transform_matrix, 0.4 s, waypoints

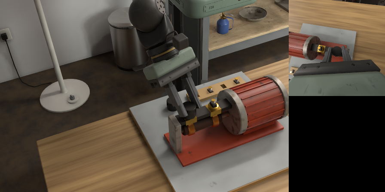R 722 -406 142, 57 15 -81, 27 -96 0, 31. Camera 1267 -674 706, -72 22 -65, 36 93 -8
matrix: 0.779 0.267 0.568 0.722 0.217 -0.964 0.155 -0.406 0.589 0.003 -0.808 0.142; gripper: 0.031

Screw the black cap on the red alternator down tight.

matrix: 0.729 -0.436 0.527 0.723 -0.353 -0.900 -0.255 -0.407 0.586 0.000 -0.811 0.138; gripper: 0.025
